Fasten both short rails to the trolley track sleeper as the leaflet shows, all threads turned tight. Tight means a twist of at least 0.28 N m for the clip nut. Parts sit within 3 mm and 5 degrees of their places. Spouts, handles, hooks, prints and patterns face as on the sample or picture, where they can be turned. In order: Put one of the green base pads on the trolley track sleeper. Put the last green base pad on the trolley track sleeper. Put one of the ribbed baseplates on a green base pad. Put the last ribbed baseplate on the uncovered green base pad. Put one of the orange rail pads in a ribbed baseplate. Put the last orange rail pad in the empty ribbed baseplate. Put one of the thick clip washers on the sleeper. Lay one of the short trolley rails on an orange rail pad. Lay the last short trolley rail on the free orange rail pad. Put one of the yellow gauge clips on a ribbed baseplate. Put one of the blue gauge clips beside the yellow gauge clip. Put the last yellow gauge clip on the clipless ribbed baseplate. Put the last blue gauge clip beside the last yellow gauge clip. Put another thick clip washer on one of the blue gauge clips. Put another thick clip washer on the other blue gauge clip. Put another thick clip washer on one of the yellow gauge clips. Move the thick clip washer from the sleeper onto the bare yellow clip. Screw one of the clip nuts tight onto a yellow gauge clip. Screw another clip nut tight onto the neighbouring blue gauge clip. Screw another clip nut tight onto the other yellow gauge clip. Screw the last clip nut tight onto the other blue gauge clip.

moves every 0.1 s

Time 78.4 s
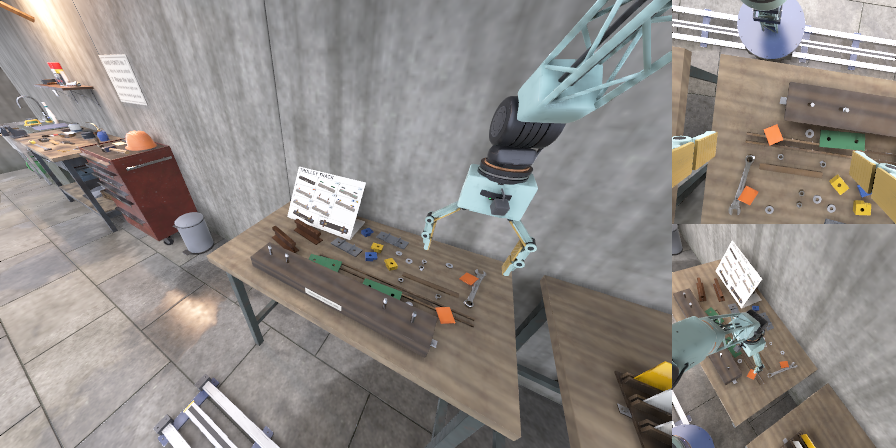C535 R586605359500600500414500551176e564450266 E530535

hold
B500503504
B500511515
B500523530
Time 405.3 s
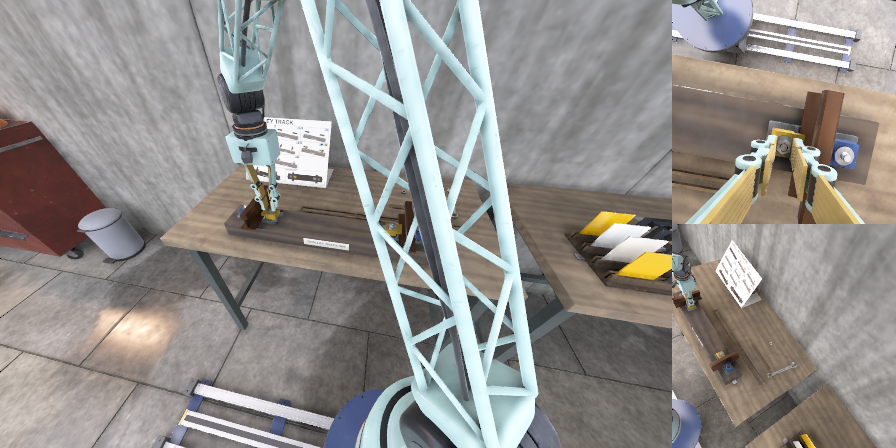C541 R442615409500600500400500509023e497463329 E480542

R500500500500459500500
R500500500500459500500
R500501500500459500500
R501500500500459500500
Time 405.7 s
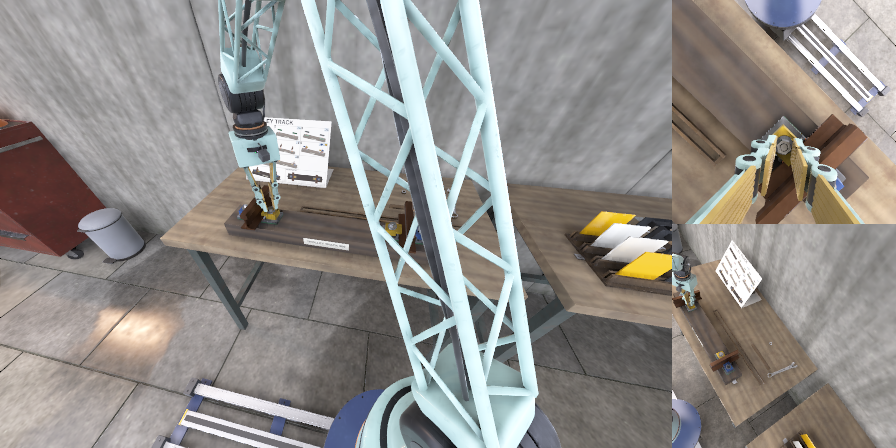C541 R442615409500600500413500450023e497463329 E480542

R500500500500459500500
R500500500500459500500
R500500500500459500500
R500500500500458500500
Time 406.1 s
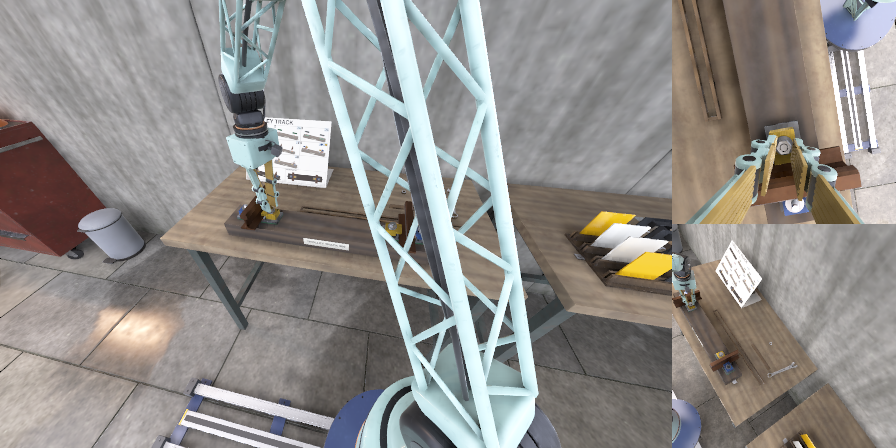C541 R442615409500600500457500410023e497463329 E480542

R500500500500458500500
R500500500500459500500
R500500500500459500500
R500500500500459500500
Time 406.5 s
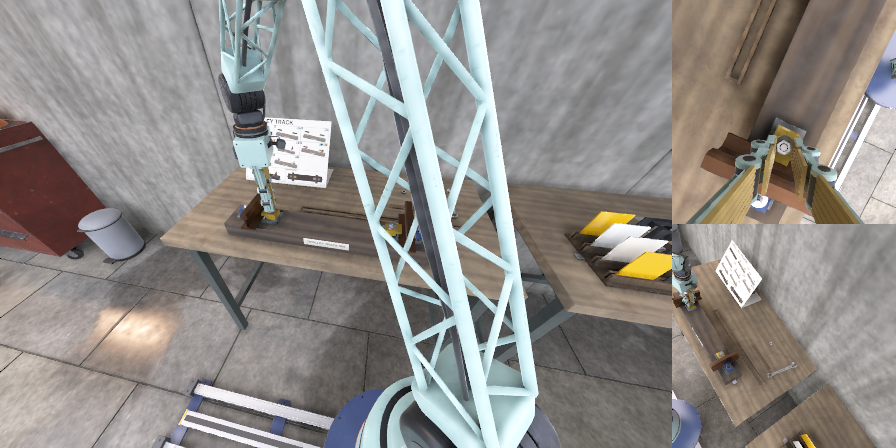C541 R442615409500600500517500401023e497463329 E480542

R500500500500459500500
R500500500500459500500
R500500500500459500500
R500501500500459500500
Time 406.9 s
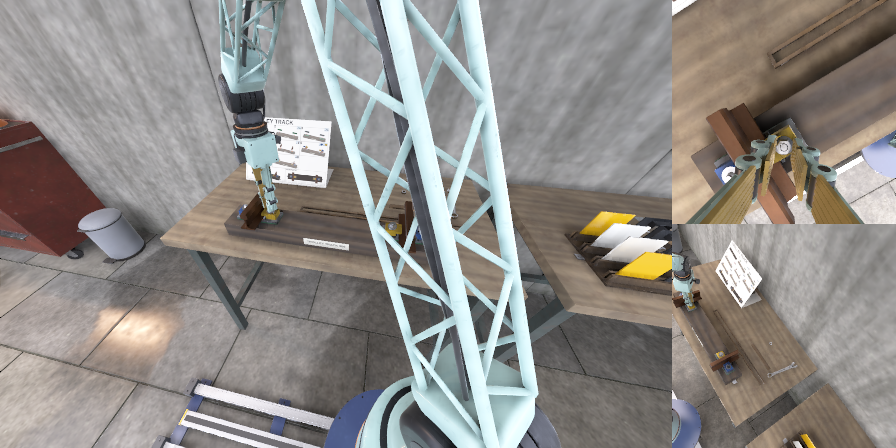C541 R442615409500600500570500428023e497463329 E480542

R500501500500459500500
R500502500500463500500
R500503500500471500500
R500503500500481500500
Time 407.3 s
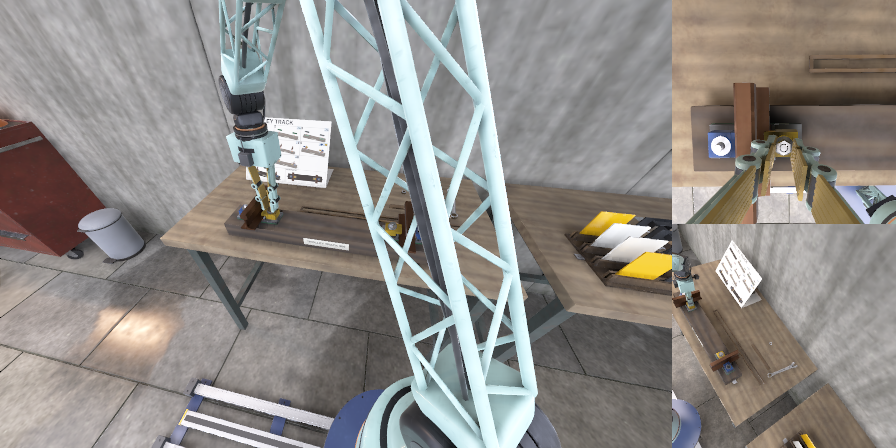C541 R442616409500600500595500469023e496463330 E480542

R500502500500489500485
R500501500500494500500
hold
hold
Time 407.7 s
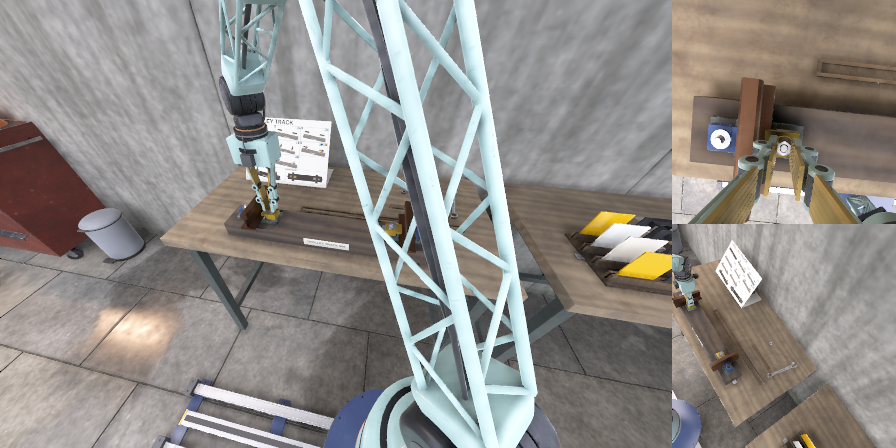C541 R442616409500600500597500477018e496463330 E480542

hold
R500500500500510500500
R500500500500525500500
R500500500500536500500
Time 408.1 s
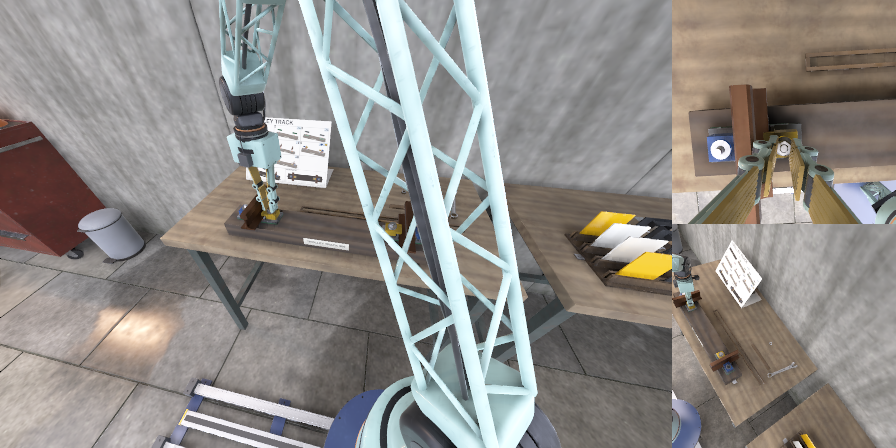C541 R442616409500600500589500455018e496463330 E480542

R500500500500540500500
R500500500500542500500
R500500500500542500500
R500500500500542500500
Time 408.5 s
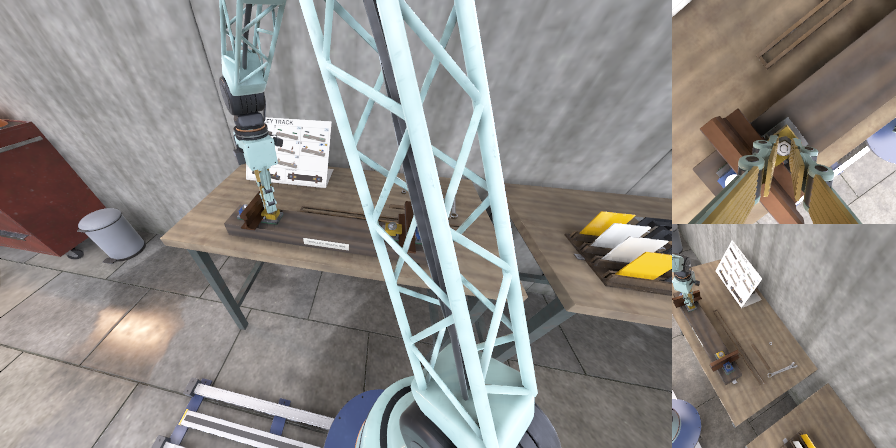C541 R442616409500600500554500416018e496463330 E480542

R500500500500542500500
R500500500500542500500
R500500500500542500500
R500500500500542500500
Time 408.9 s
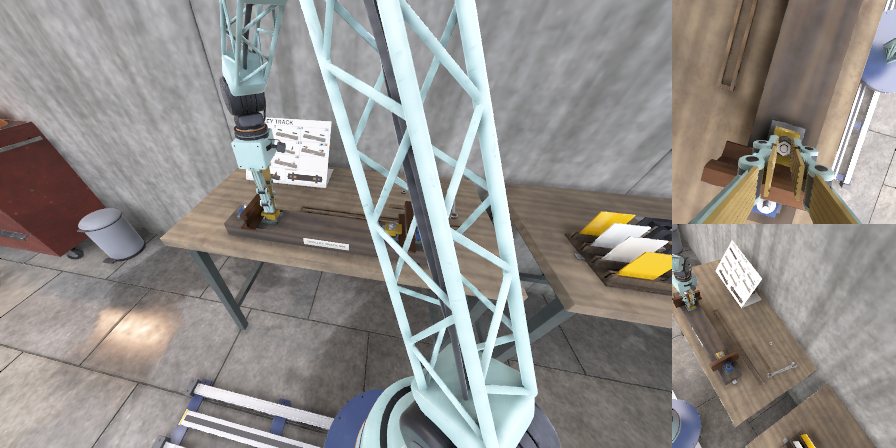C541 R442616409500600500487500401018e496463330 E480542

R500500500500542500500
R500500500500542500500
R500500500500542500500
R500500500500542500500
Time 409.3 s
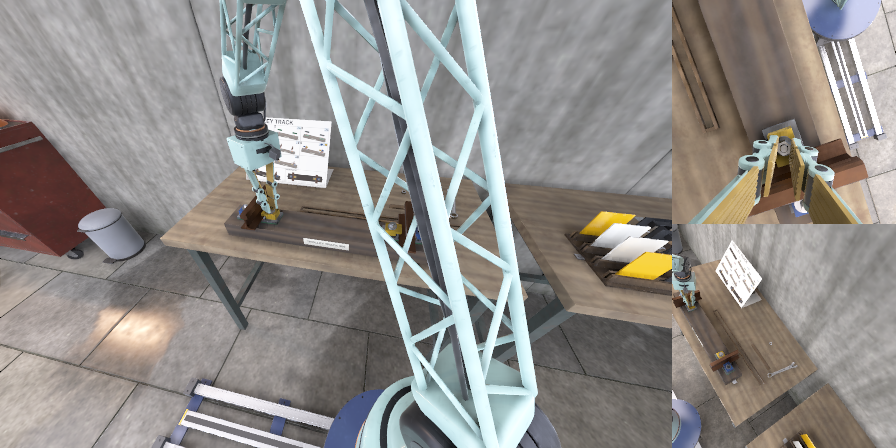C541 R442616409500600500432500427018e496463330 E480542

R500500500500542500500
R500500500500542500500
R500500500500542500500
R500500500500543500500
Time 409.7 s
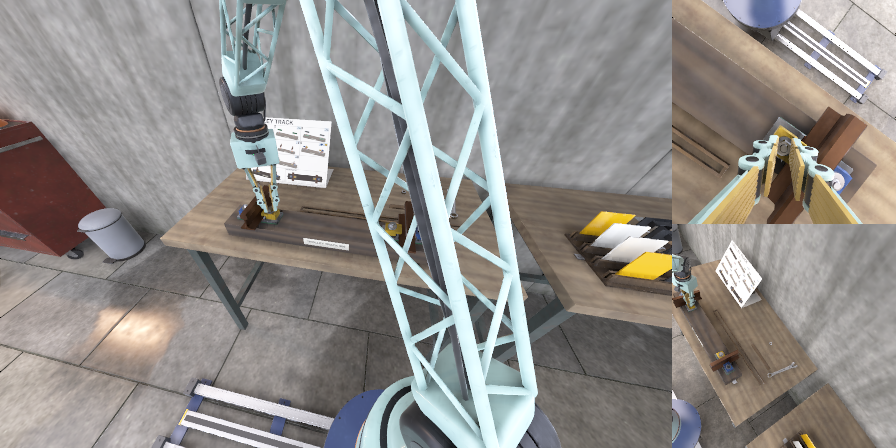C541 R442616409500600500402500480018e496463330 E480542

R500500500500543500500
R500500500500542500500
R500500500500542500500
R500500500500542500500
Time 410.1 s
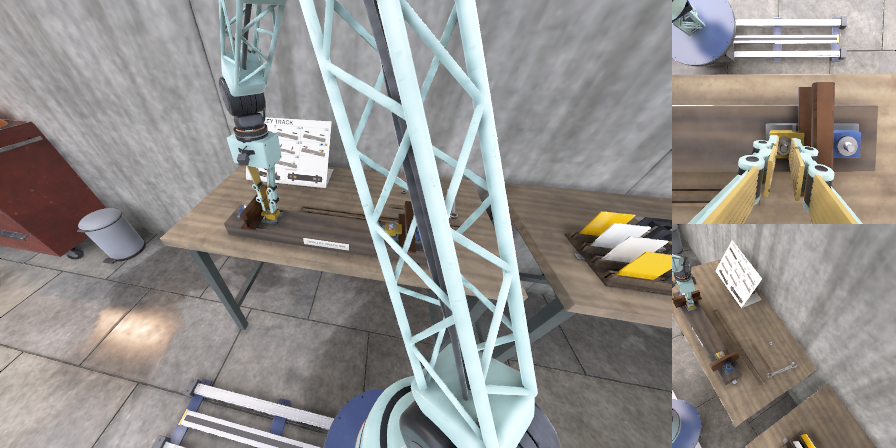C541 R442617409500600500409500541018e496463330 E480542

R500500500500542500500
R500500500500542500500
R500500500500542500500
R500500500500541500500
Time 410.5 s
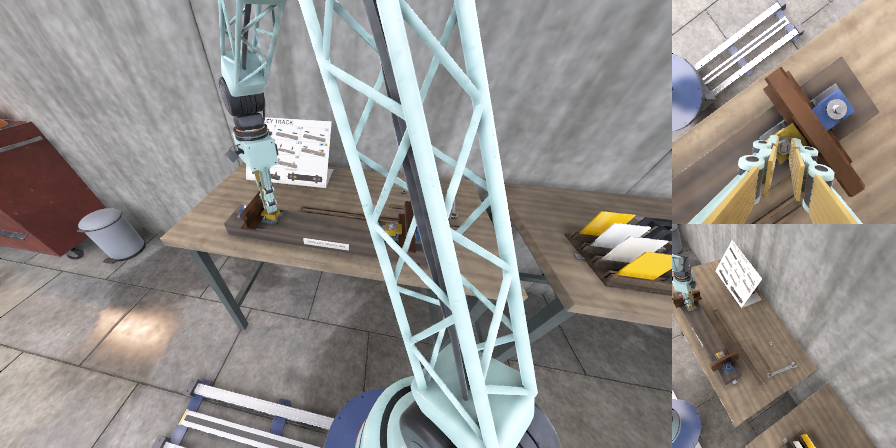C541 R442617409500600500449500586018e496463330 E480542

R500500500500540500500
R500500500500537500500
R500500500500531500500
R500500500500524500500
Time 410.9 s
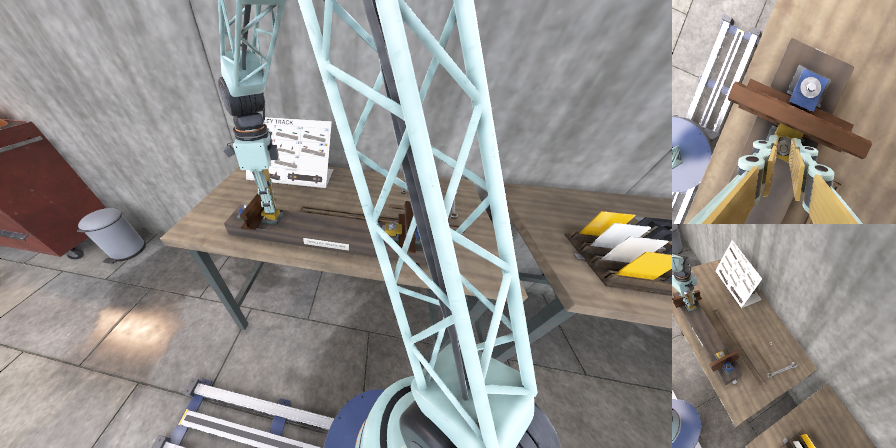C541 R442617409500600500496500600018e496463330 E480542

R500500500500519500500
R500500500500516500500
R500500500500513500500
R500500500500509500500
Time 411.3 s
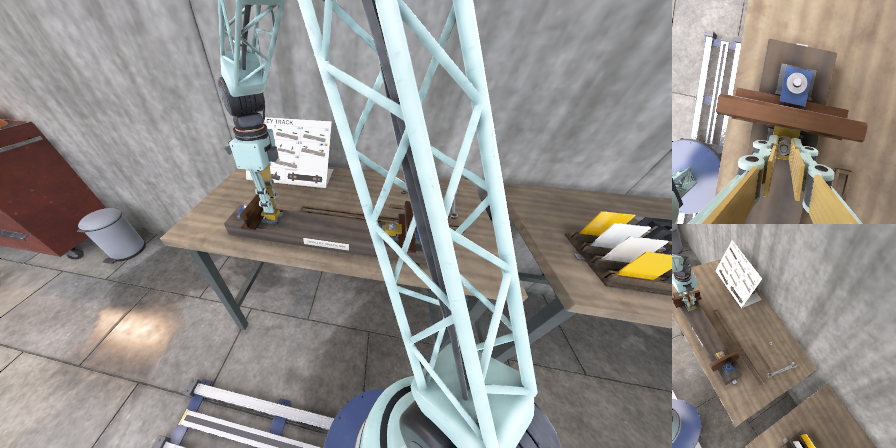C541 R442617409500600500516500599018e496463330 E480542

hold
hold
R500500500500502501510
R500500500500502500504
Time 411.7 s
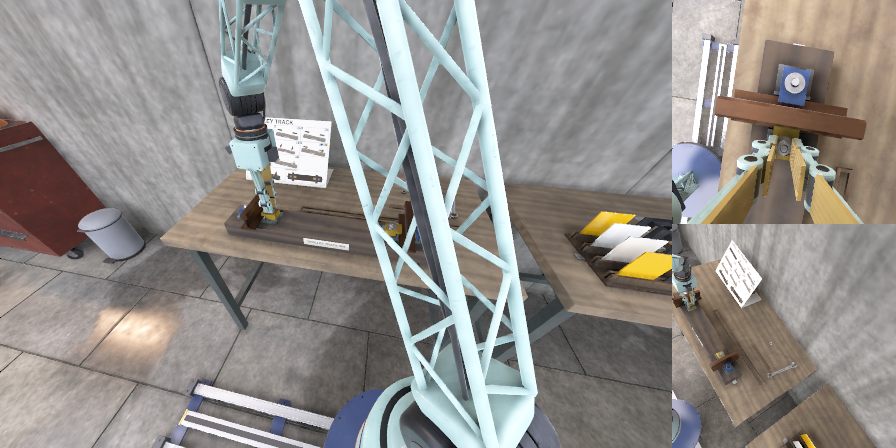C541 R442617409500600500518500598026e496463330 E480542

R500500500500502500500
hold
hold
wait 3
R500495500
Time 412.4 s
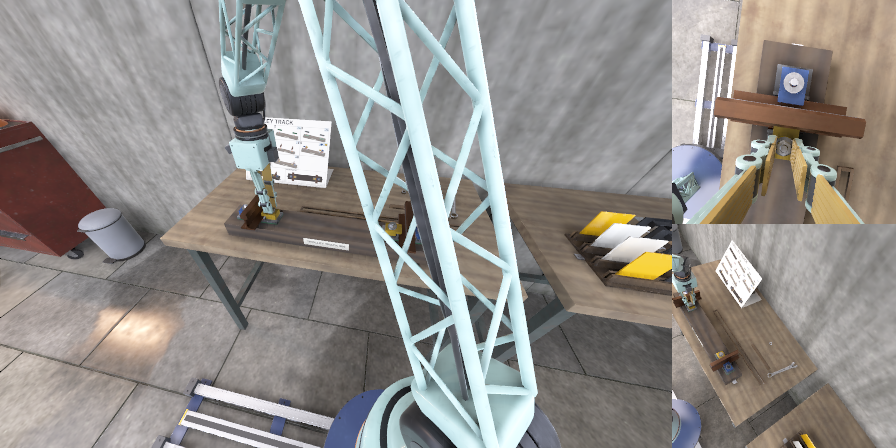C541 R442617409500600500519500598023e496463330 E480542

R502489501500499500500
R509484504500497500500
R518485509500494500512
R530490514500490500500
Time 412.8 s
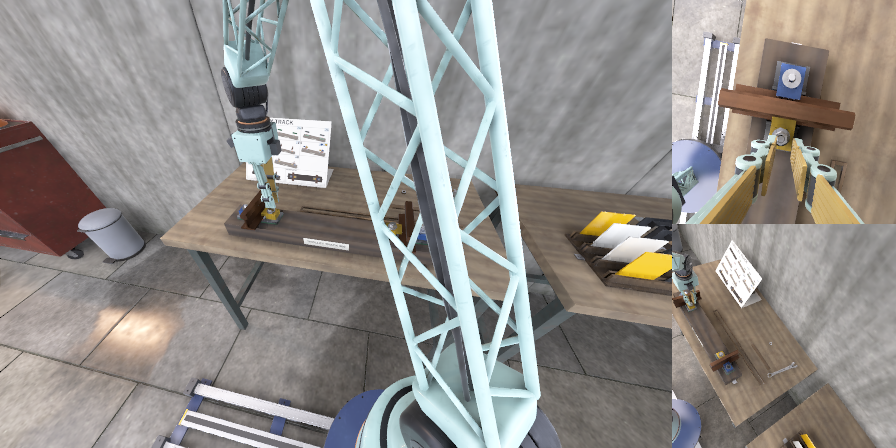C541 R446611411500600500514500599023e500461328 E480542

R538496518500486500500
R545502521500484500500
R548505522500483499500
R552507524500482499500
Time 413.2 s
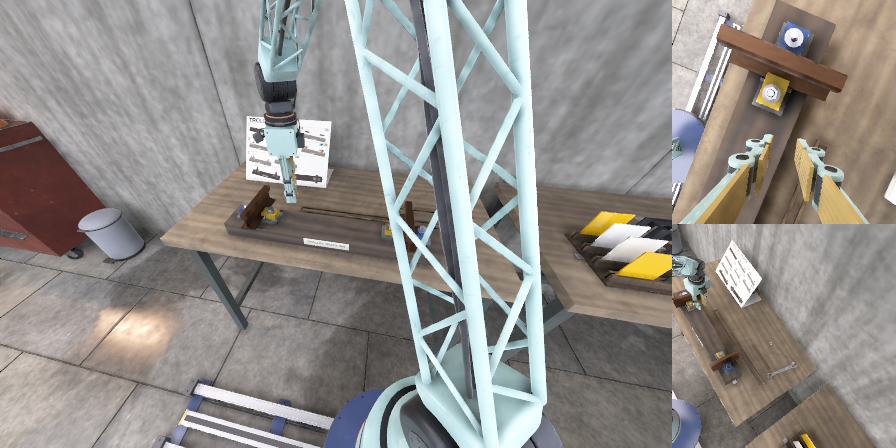C541 R464611419499600500492500600035e508460331 E480542

R555509525500481499500
R557510526501480499500
R557511527501480498500
R558511527501480498500
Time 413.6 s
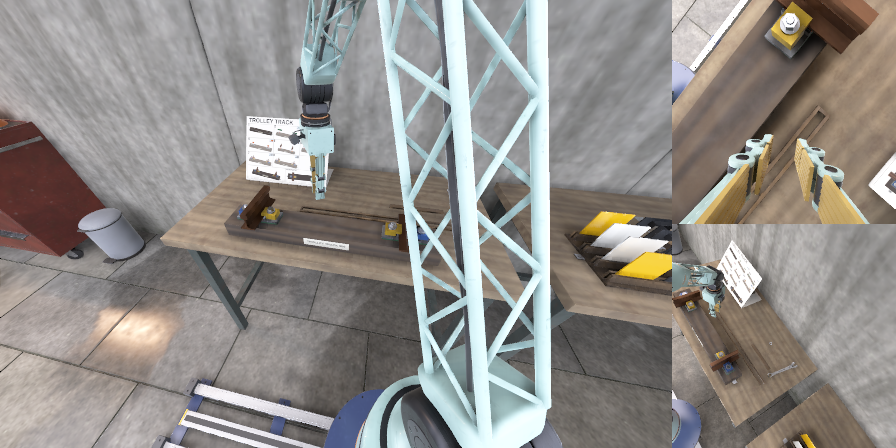C541 R487615429498600499464500593035e518462339 E480542

R558511528501480498500
R558511527501479498500
R557511527501479498500
R558511527502480498500
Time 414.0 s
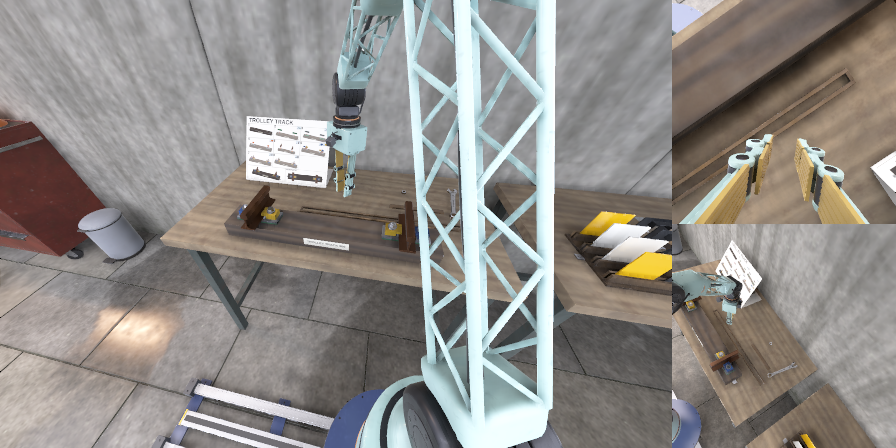C542 R512620440498600498437500578035e529466347 E480542

R558511528502480498500
R558512528501480498500
R557512528501480498500
R557511527502480499500
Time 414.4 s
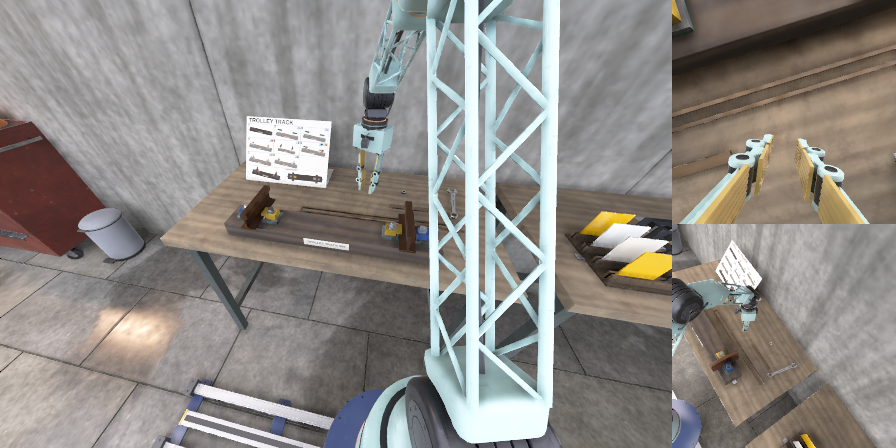C541 R536624452499600499417500556035e541471357 E480542

R558511527502479499500
R558511527502479498500
R557511527501480498500
R553510526501482498500
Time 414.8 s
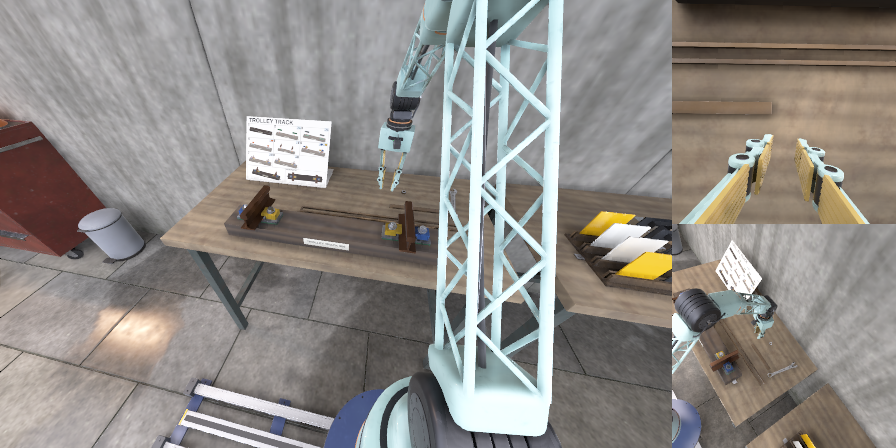C541 R560629463498600499404499529035e554479366 E480542

R549511523501483498500
R539508519502486498500
R531506515502489498500
R520504510502493498500
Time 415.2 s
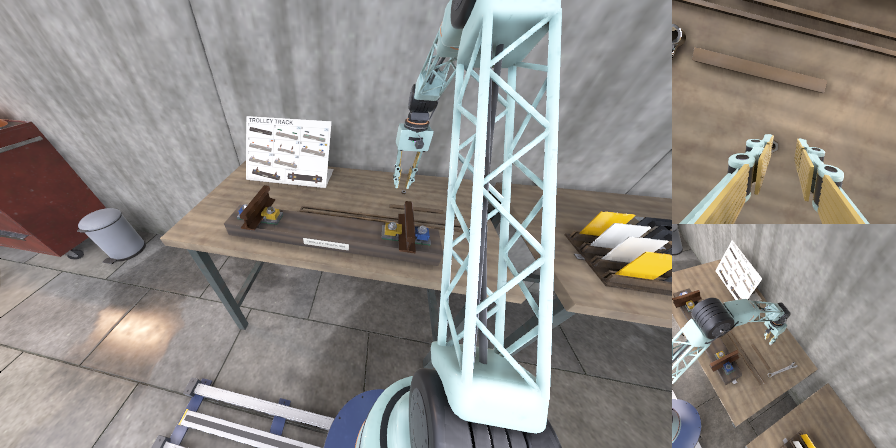C541 R578632471498600499400499508035e563486372 E480542

R513503507501496498500
R505501503501498499500
R501500501501499499500
hold
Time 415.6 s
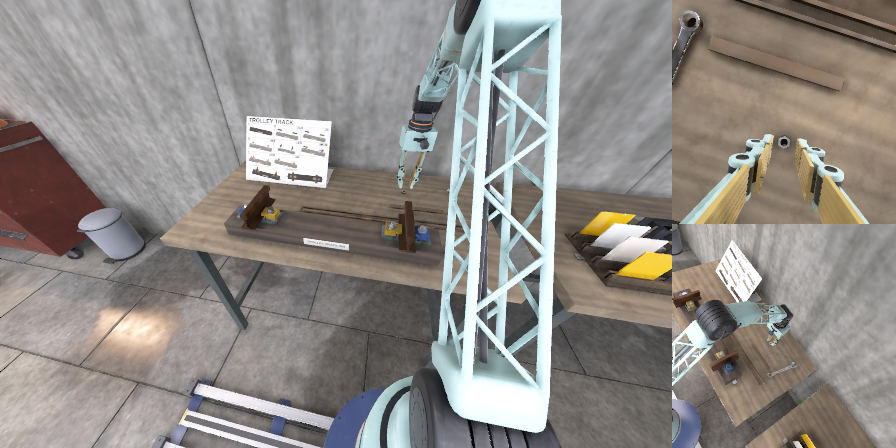C541 R581633472499600500400499504035e565487373 E480542

hold
R500505500
R499509500
R499516501
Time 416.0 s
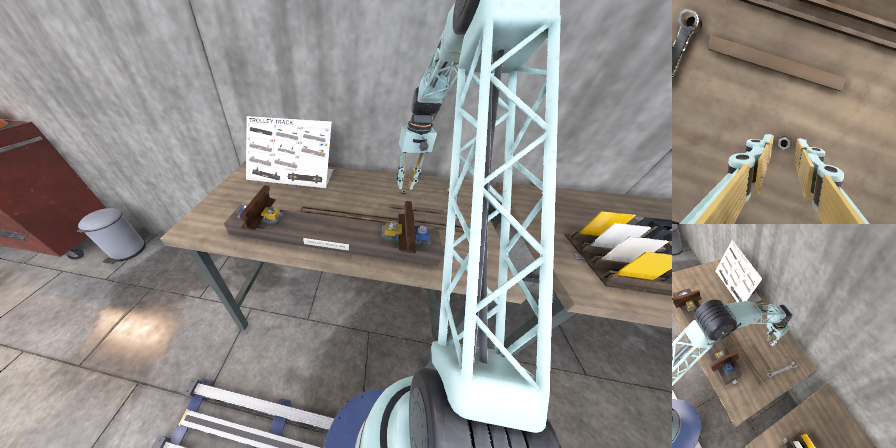C541 R581635472500600500400500504035e564488373 E480542

R500518500
R500516500
R500510500
R500505500
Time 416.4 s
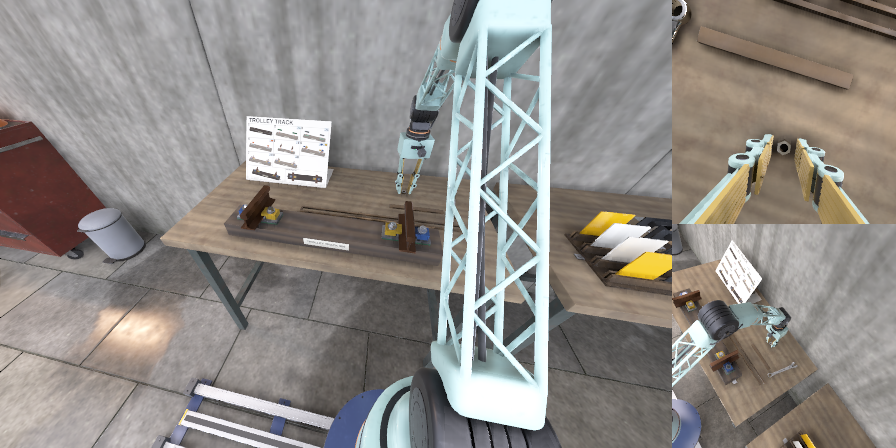C541 R581641472500600500400500504035e565490376 E480542

hold
hold
R500500500500500500465
hold
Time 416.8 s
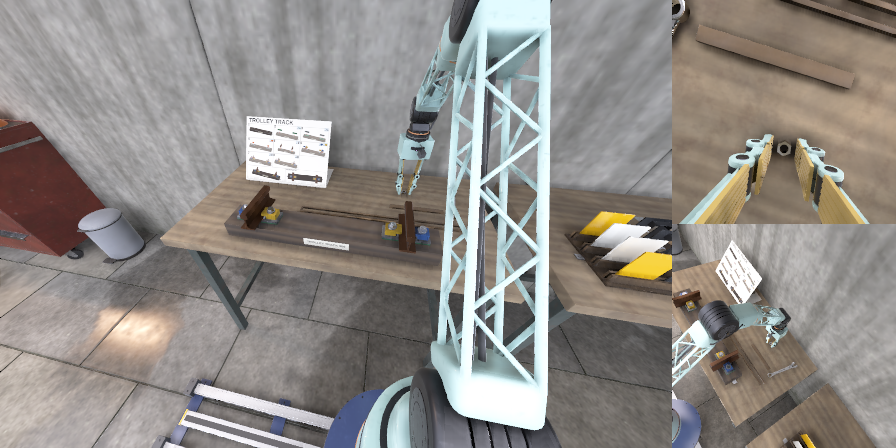C541 R581642472500600500400500504035e565491376 E480542

hold
hold
hold
hold
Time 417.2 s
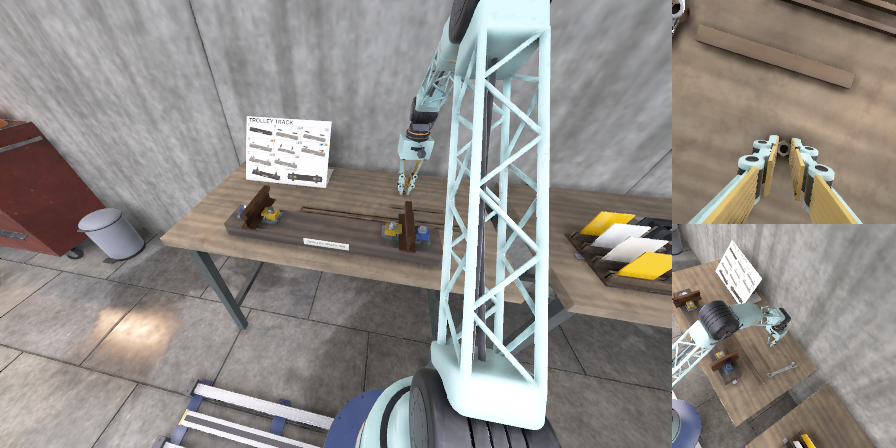C541 R581642472500600500400500504018e565491376 E480542

hold
hold
R500494500
R499488500
R494484498500496500500
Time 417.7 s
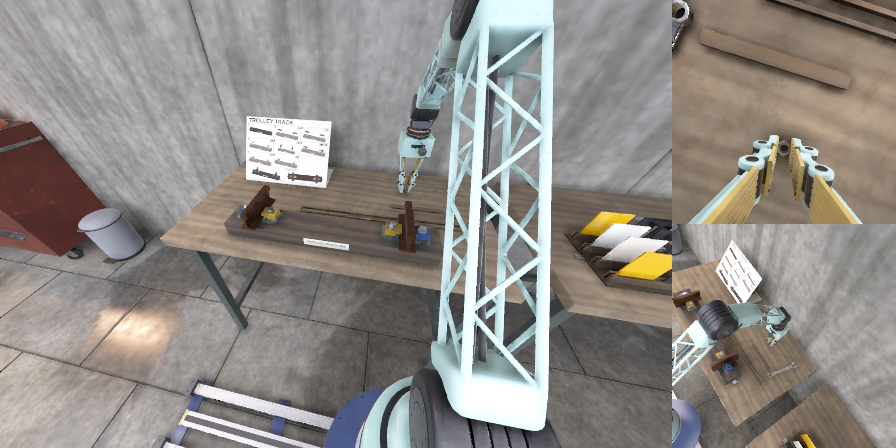C541 R581638472500600500400500503018e565490375 E480542

R487486496500492500500
R475486491500484500500
R463484486499477500500
R451481482499470500500
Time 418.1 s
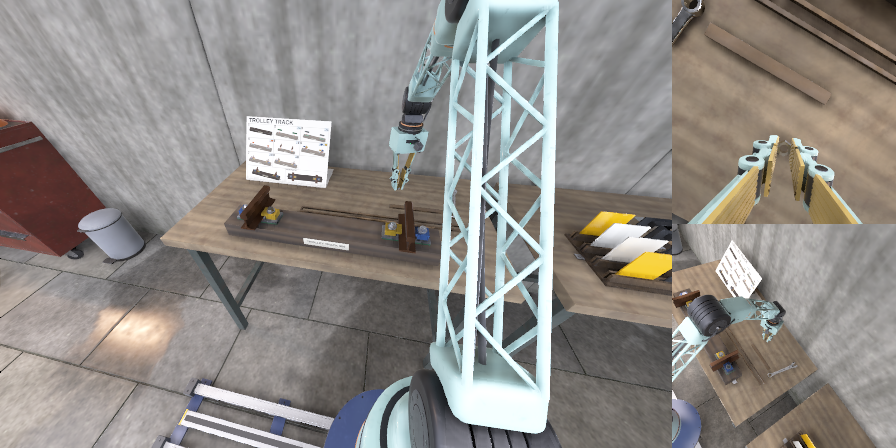C541 R569632468500600501403500477018e559484370 E480542

R444482479499466500500
R441482478499463500500
R440482478499463501500
R440483478498463501500
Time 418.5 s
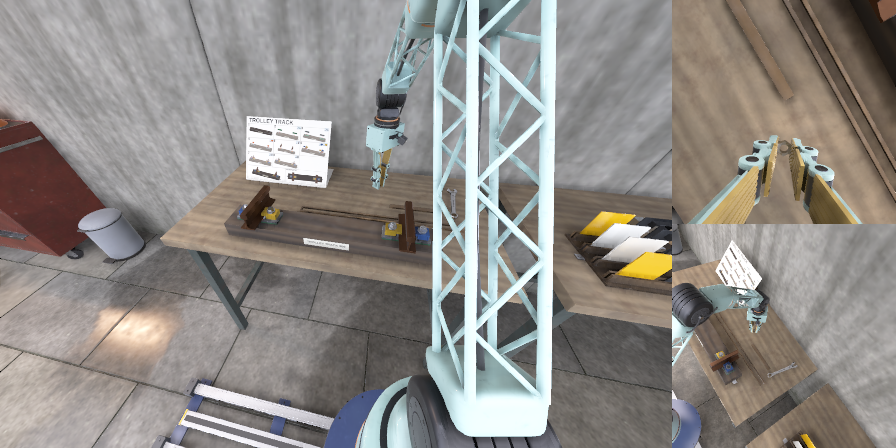C541 R544625459502600501428502430018e545475361 E480542

R440482478498463502500
R440483479498462502500
R440482478498462502500
R440482478498463501500
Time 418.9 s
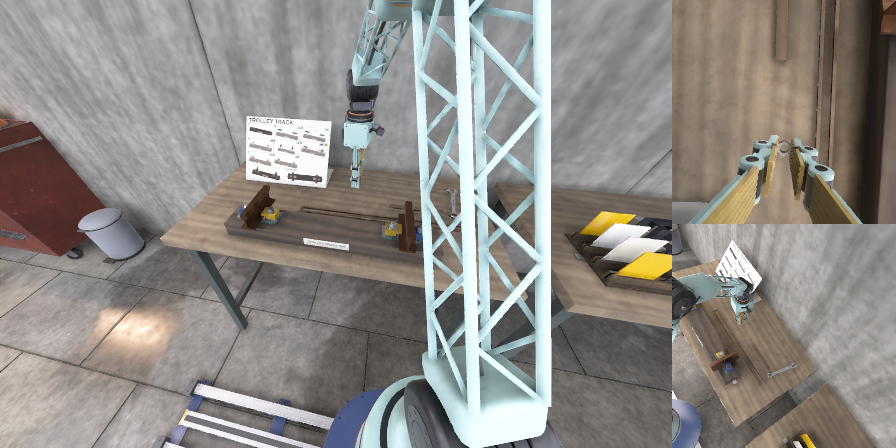C542 R519617450501600501476501403018e533469352 E480542

R440482478499463501500
R440483478499462502500
R440482478498462502500
R440482478498463502500
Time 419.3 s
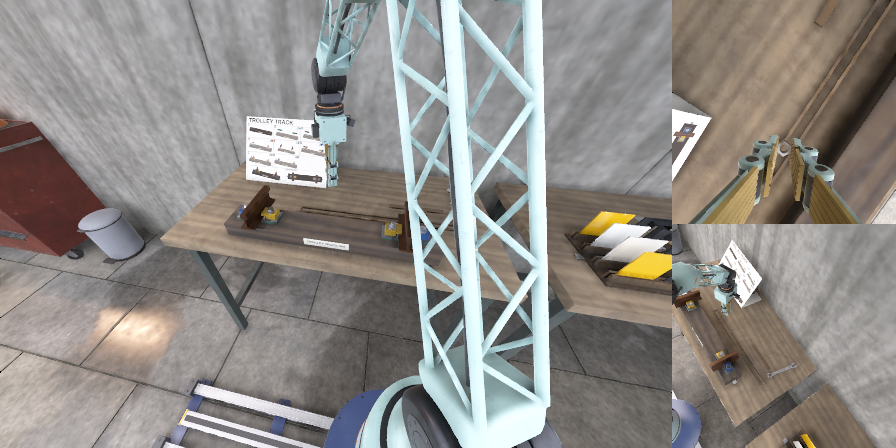C541 R493610441501600501530500405018e522465344 E480542

R440483479499463501500
R440483478499463501500
R439483478499463502500
R439482478498462502500
